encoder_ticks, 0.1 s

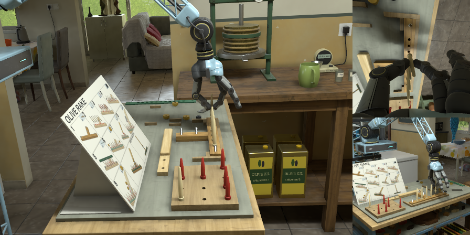R joints -16 57 -12 79 15 40 -3, 876 112 123, 10 0 -99, 99 1 10, 3, tips 0 -15 174, 30 95 176, 0 12 177, -30 95 176. Torso joints 675. Base. Camera 835 -1228 565, -6 94 -34, 100 5 -5
1871,2698,1907,2944,2221,2500,2015,3,0,-15,174,30,95,176,0,12,177,-30,95,176,675,0,0,2048

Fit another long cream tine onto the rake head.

1873,2703,1909,2944,2222,2495,2014,0,0,14,158,30,95,176,0,-32,148,-30,95,176,675,0,0,2048
